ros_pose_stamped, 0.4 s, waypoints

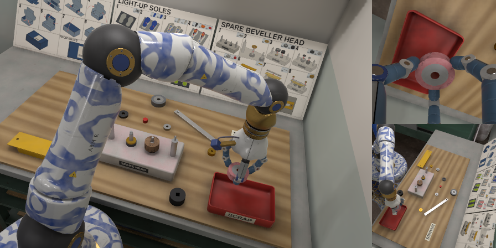R 378 -326 123, 0 1 -100, 100 -3 0, 49, tips 0 -31 147, 29 17 146, -28 17 146. Base. Camera -146 -237 721, 73 10 -67, 25 -96 13
pose: {position: {x: 0.3781, y: -0.3265, z: 0.1233}, orientation: {x: -0.718, y: -0.696, z: -0.001, w: 0.003}}
gripper: {position: 0.0487}
thumb: {thumb_x: 0.0000, thumb_y: -0.0309, thumb_z: 0.1466}
index: {index_x: 0.0286, index_y: 0.0170, index_z: 0.1459}
middle: {middle_x: -0.0283, middle_y: 0.0166, middle_z: 0.1462}
base: {forward: 0.0000, left: 0.0000, turn_left: 0.000}

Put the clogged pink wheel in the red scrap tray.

pose: {position: {x: 0.3690, y: -0.3856, z: 0.0859}, orientation: {x: -0.722, y: -0.692, z: -0.002, w: -0.002}}
gripper: {position: 0.0338}
thumb: {thumb_x: 0.0000, thumb_y: -0.0106, thumb_z: 0.1390}
index: {index_x: 0.0052, index_y: 0.0028, index_z: 0.1354}
middle: {middle_x: -0.0033, middle_y: 0.0023, middle_z: 0.1352}
